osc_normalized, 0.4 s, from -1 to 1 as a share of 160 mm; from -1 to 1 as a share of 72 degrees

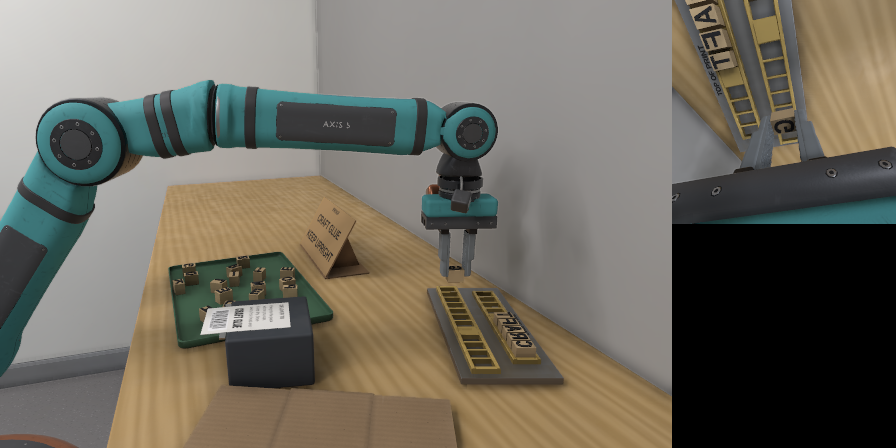R 882 -350 904, 0 0 -100, -90 44 0, 25. Base. Camera 376 -931 1191, 43 86 -27, 89 -45 -2

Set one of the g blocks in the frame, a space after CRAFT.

[0.196, -0.261, -0.089, 0.002, -0.004, -0.022, 1.00, 0.000, 0.000, 0.000]
